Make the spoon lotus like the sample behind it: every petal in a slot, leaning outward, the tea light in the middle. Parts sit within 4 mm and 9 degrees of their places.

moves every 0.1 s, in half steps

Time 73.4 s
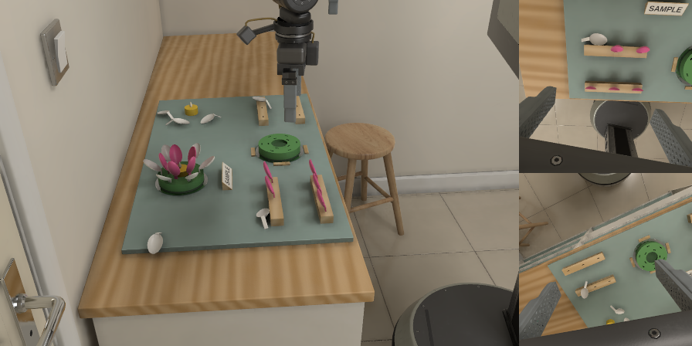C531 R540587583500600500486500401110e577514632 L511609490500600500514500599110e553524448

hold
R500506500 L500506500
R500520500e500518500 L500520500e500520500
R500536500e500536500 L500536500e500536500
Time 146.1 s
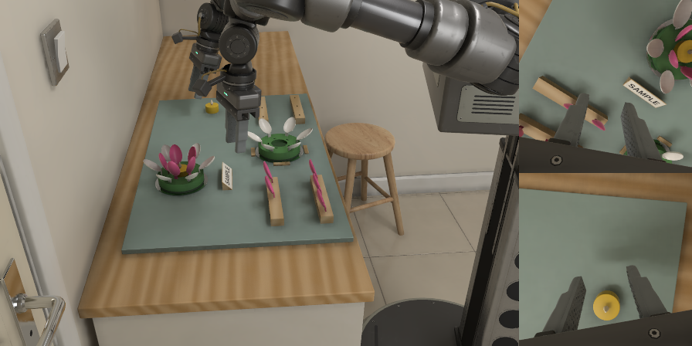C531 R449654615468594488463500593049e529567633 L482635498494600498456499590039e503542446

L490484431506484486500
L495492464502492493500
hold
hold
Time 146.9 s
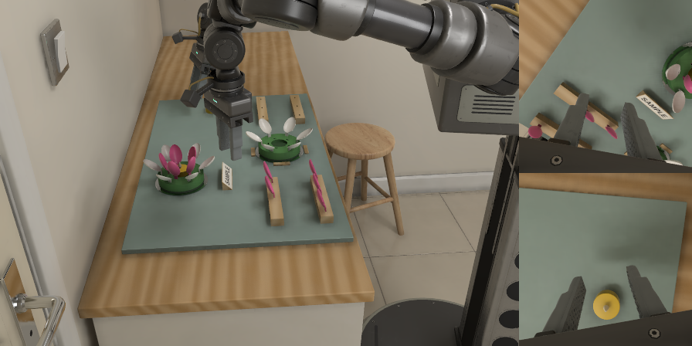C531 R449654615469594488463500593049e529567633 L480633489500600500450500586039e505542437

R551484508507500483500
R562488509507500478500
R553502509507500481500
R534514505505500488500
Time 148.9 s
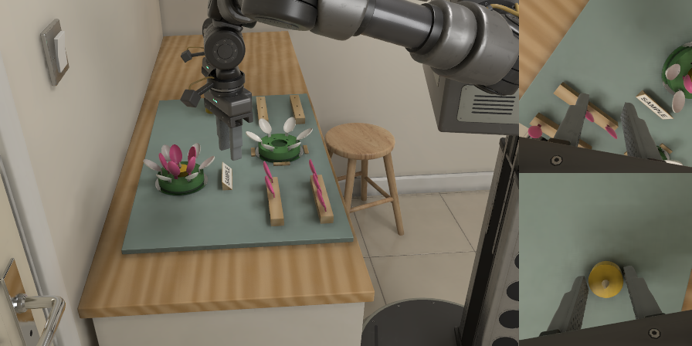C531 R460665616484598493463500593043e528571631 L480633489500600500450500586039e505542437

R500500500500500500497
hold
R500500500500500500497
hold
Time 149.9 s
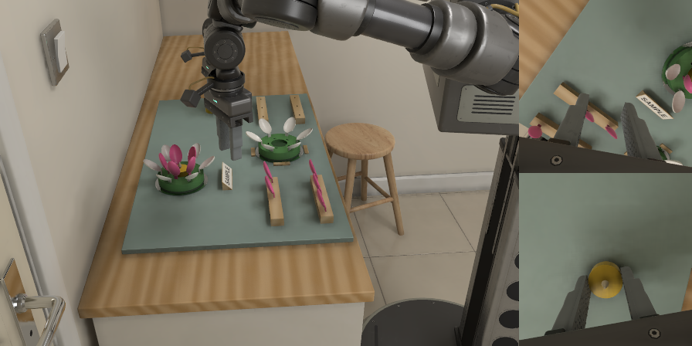C531 R460664616484598493463500593036e528570631 L480633489500600500450500586039e505542437

R503434497
R509404489
R527402465
R551428431e520436514
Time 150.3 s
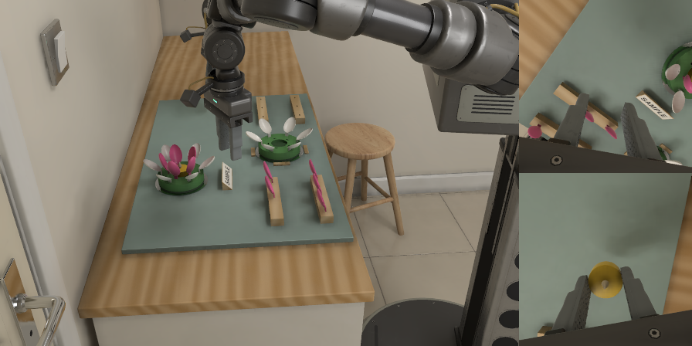C531 R462648614483598493463500593036e531559633 L480633489500600500450500586039e505542437

R570462405e516454509
R580486391
R583498388
R583500386
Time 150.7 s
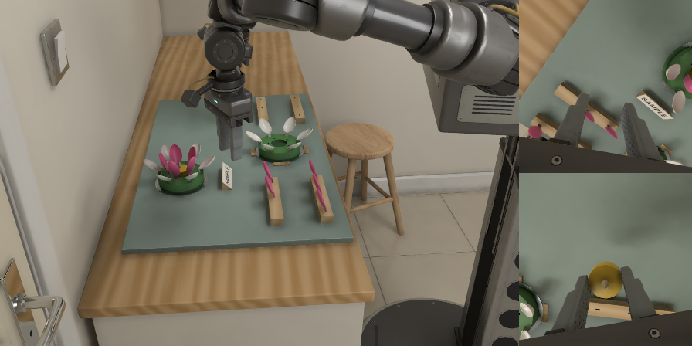C531 R477643593483598494463500593036e533553634 L480633489500600500450500586039e505542437

R584500387
R583500386
R584502387
R583504388e473490431
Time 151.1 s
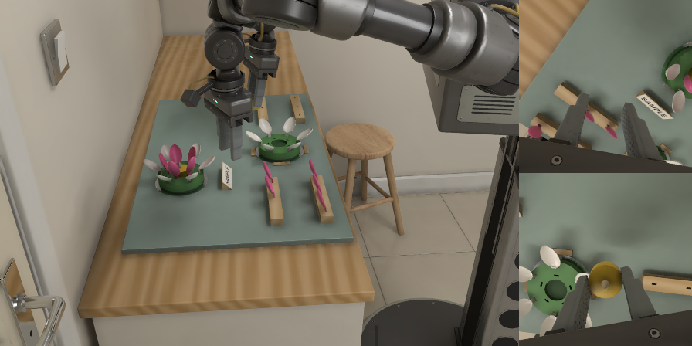C531 R493643571483598494463500593036e529551626 L480633489500600500450500586039e505542437

R574518399
R560540420
R540556448
R520558474
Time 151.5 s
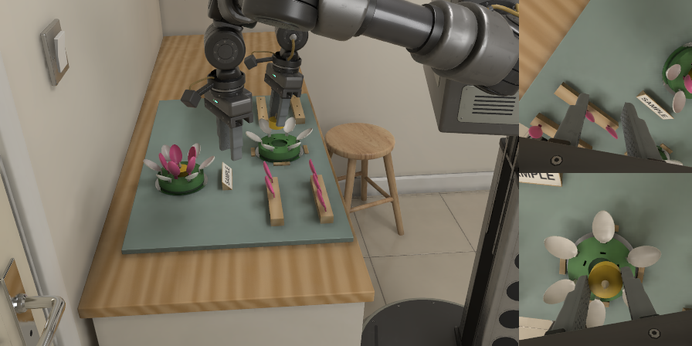C531 R505650554483598494463500593036e523555613 L480633489500600500450500586039e505542437

R506544492
hold
hold
hold
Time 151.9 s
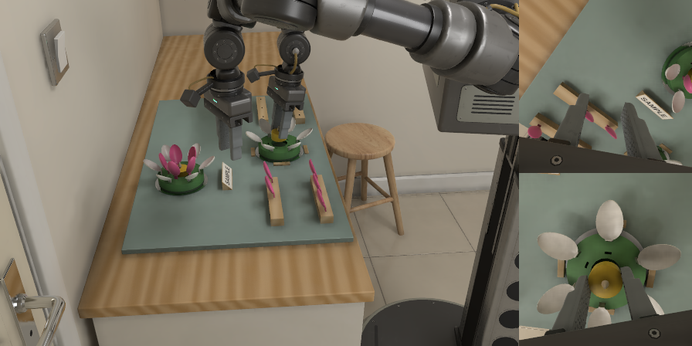C531 R506656554484598494463500593036e522559612 L480633489500600500450500586039e505542437

hold
R500500500
R500506500
R500510500
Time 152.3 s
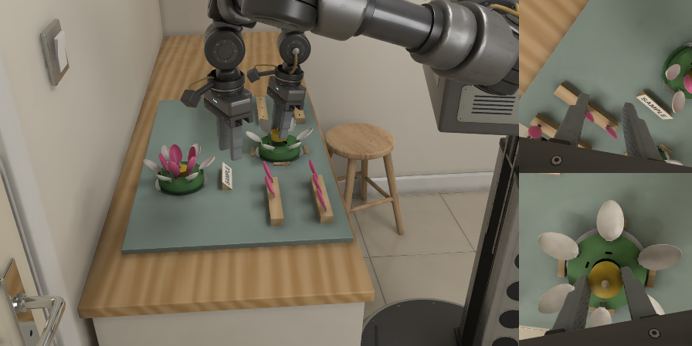C531 R506656553484598493463500593036e522559612 L480633489500600500450500586039e505542437

R501512499
R501512499
R500512500
R500512500
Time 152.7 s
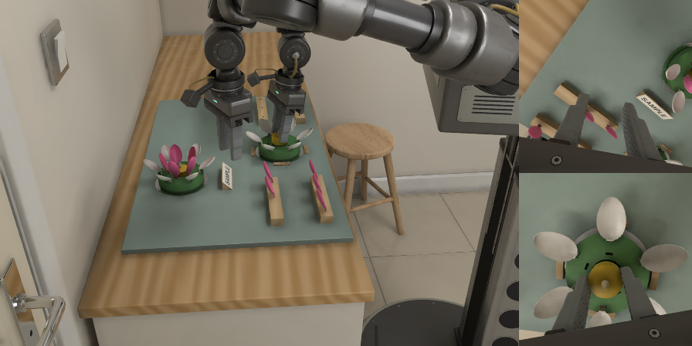C531 R506658553484598493463500593036e522561611 L480633489500600500450500586039e505542437

R501512501
R501510501
R500506500
R500504500
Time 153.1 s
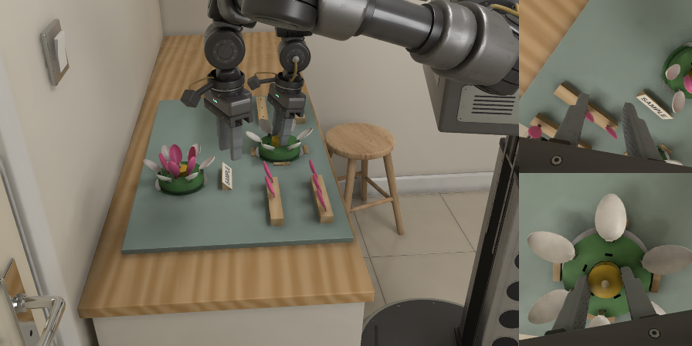C531 R506660553484598493463500593036e521563611 L480633489500600500450500586039e505542437

hold
hold
hold
R500498500500500500510
hold
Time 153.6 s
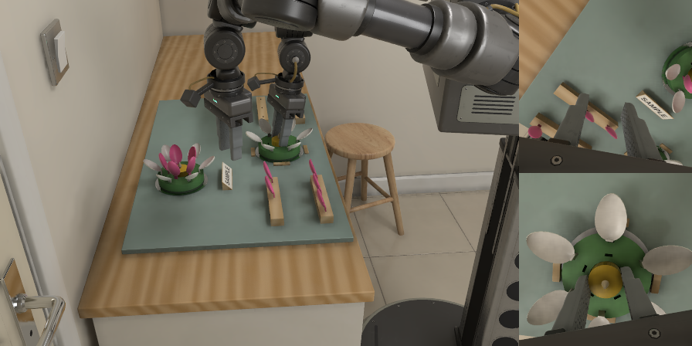C531 R506661553484598493463500593037e521563611 L480633489500600500450500586039e505542437

hold
hold
R500492500 L505502506499504501500
R500474500 L517508519497512505500
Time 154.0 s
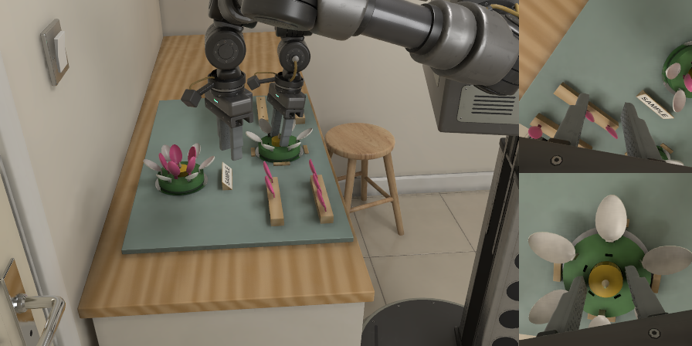C531 R506660553484598493463500593046e521563611 L481633490499600499451500587039e505542437

R501456507 L538516539495526512500e495490537
R500442521501500499500 L559524560492542518500
R497442548502500496497 L571532576492554524500
R492446587502500493500e537452574 L576540585493556525500
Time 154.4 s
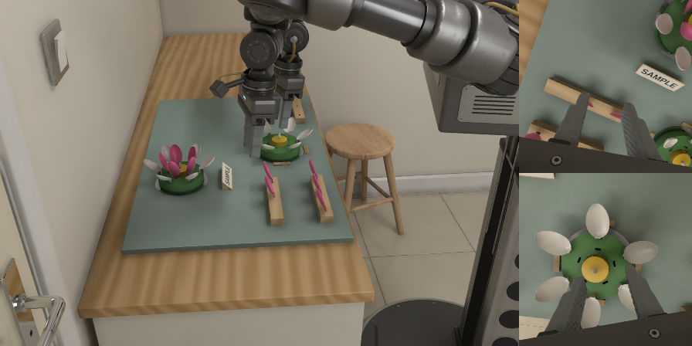C531 R506649559485599494463500593043e524555616 L492639502485599497479500598039e503541448

R489456617502500490497 L565544573497548521500
R489460628503500489500 L544544549499532514500
R489462628505500490500 L521536524501516507500
R489462625506500489500 L508520506500506503500
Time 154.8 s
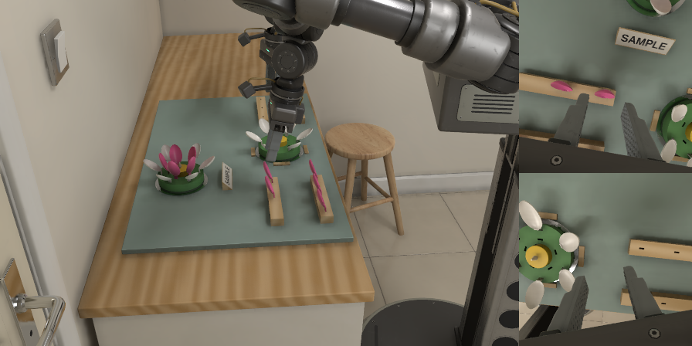C531 R503641585492600496463500593042e534549635 L500646511476597500498500600039e501545462

R489462625506500489496e554474567 L501506499
R490464624505500490500e552474555
R491468610503500492500
R494476580502500493500
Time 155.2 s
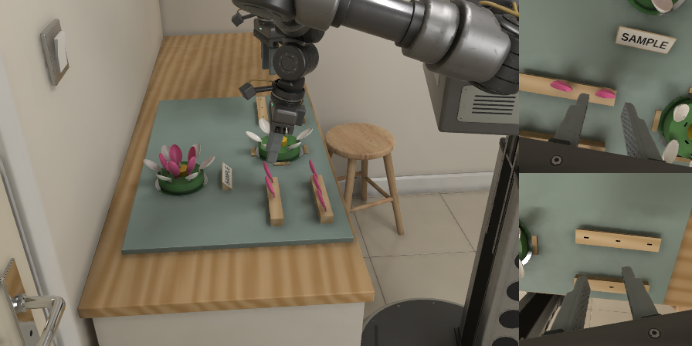C531 R501634608498600499462501593038e544544646 L500647511476597500499500600039e501546463

R496484549503500495500
R499494523
hold
hold
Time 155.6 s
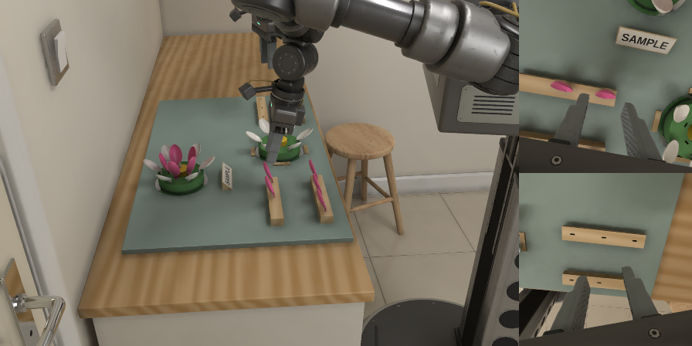C531 R501633612500600500462500593038e547543648 L500647510476597500499500600039e501546463

hold
L497512500
L493526501500498500500
L490538501500496500500
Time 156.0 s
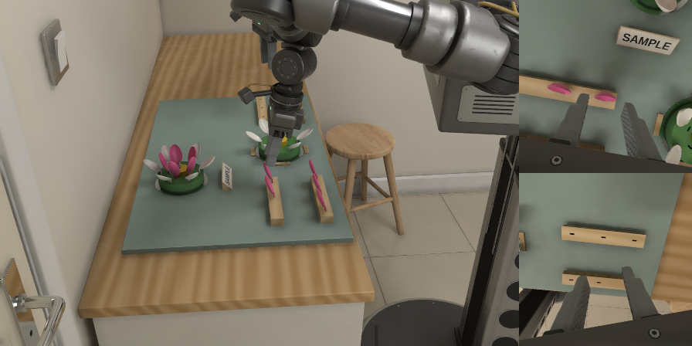C531 R501633612500600500462500593038e546543648 L499649510476597499498500600039e500548463

L490540501
L492536500
L494528500501500501497
L497518500
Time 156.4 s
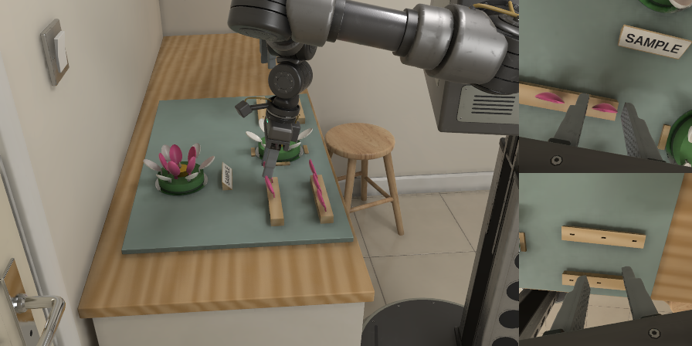C531 R501633612500600500462500593038e546543648 L498657511476597499497500600035e498554464

L497510500
L497504500500500500497
hold
L501500499500500500497
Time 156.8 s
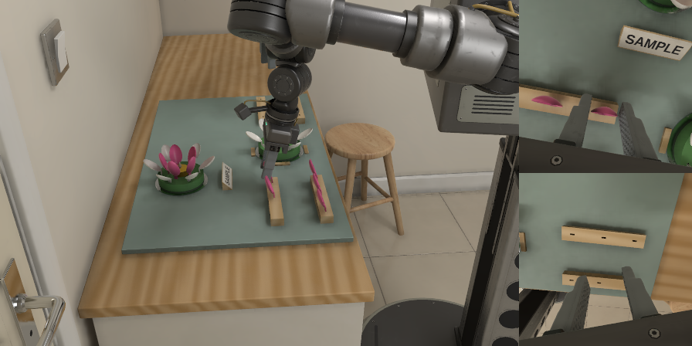C531 R501633612500600500462500593038e546543648 L497658511475597500497500600029e498555464

hold
L501500499500500500497
hold
L500500500500500500497
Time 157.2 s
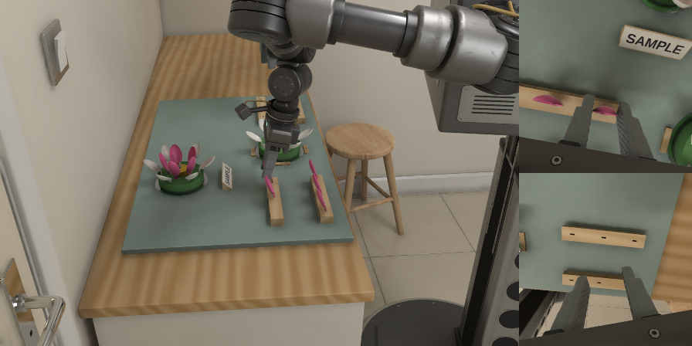C531 R501633612500600500462500593038e546543648 L497658510475597500497500600027e498555464

hold
L500500500500500500497
hold
L500496500500500500497
L500482500
L499464501500500500497
